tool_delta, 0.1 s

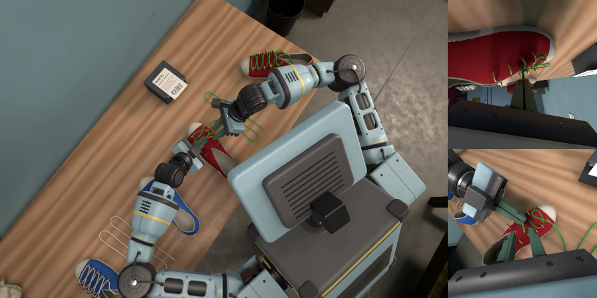R -17 1031 254, -55 78 -31, -21 23 95, 26. L -64 1071 233, 45 60 66, -63 -30 71, 1. Base. Camera 1175, 1 98 19, 100 -1 0

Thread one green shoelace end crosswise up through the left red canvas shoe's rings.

R493504502507497505500 L499504503508502516499 B500500500
